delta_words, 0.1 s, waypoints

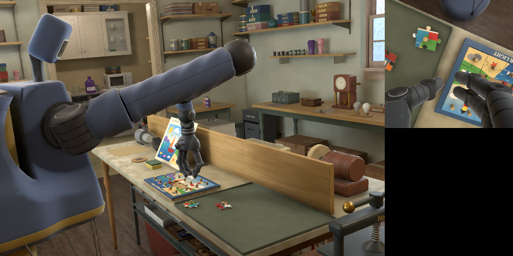R -47 538 1683, 0 100 2, -73 -1 68, 17, tips 0 -21 177, 15 19 178, -15 19 178. Base. Camera 656, -2 20 98, 100 8 0

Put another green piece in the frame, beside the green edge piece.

R right 1 down 12 near 57 tipnear 1 cw 8 tipleft 1 close 1t500499500i500500500m500500500 B500500500
